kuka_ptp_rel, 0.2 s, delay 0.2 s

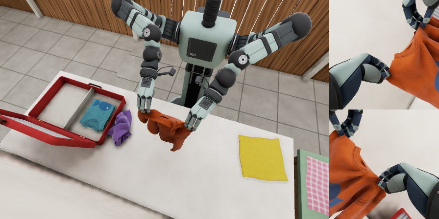R joints 140 32 65 105 53 17 -26, 591 -105 512, 47 8 -88, 87 14 48, 0, tips 14 36 102, 19 49 105, 3 48 105, -10 43 102. L joints 152 21 42 102 25 7 -24, 600 62 512, 45 -16 -88, -83 29 -48, 0, tips 13 -37 102, 17 -49 106, 3 -45 104, -11 -43 102. Torso joints 832. Base. Camera 868 66 1082, -45 -17 -87, -34 94 0

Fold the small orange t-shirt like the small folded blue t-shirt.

R: PTP_REL {A1 -3.96, A2 -2.92, A3 -1.44, A4 -6.56, A5 -5.82, A6 -0.73, A7 -4.63}
L: PTP_REL {A1 -3.22, A2 -0.77, A3 -1.53, A4 -4.14, A5 -1.15, A6 0.43, A7 -1.00}
